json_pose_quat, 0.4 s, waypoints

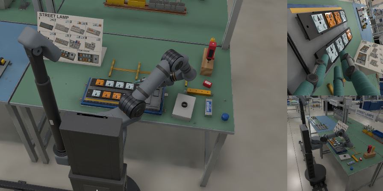R 468 -115 93, 0 90 -44, -37 41 83, 29. Base. Camera -784 -263 1453, 65 6 -76, 14 -99 3
{"arm": {"position": [0.468, -0.115, 0.093], "rotation": [0.100, -0.159, 0.833, 0.520], "gripper": 0.029}, "base": [0.000, 0.000, 0.000]}

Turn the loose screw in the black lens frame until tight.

{"arm": {"position": [0.468, -0.109, 0.095], "rotation": [0.174, -0.410, 0.822, 0.354], "gripper": 0.030}}
